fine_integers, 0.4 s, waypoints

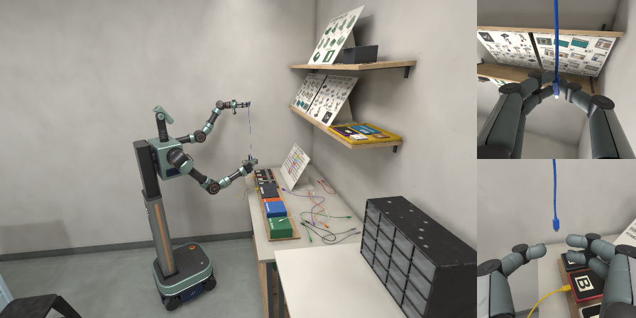R 724 -79 1024, 62 77 -14, 78 -62 0, 24, tips 0 -21 129, 12 20 131, -12 20 131. L 774 -13 1491, 73 -68 0, 68 73 0, 3, tips 0 10 145, 12 -10 146, -12 -10 147. Base. Camera -334 -1764 1800, 46 82 -35, 86 -51 -8
72359,-7879,102372,-18202,-8795,-15838,2395,0,-2137,12948,1151,1968,13093,-1151,1969,13078,77415,-1328,149114,5894,14873,-5893,271,0,999,14525,1151,-965,14632,-1152,-1000,14670,0,0,0

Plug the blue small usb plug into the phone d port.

74336,-5458,102493,-18204,-8796,-15837,2400,0,-2145,12942,1151,1881,13039,-1151,1964,13069,77343,-1331,149149,6021,14903,-5924,0,0,-315,13918,1152,55,14217,-1151,115,14170,-32,0,13
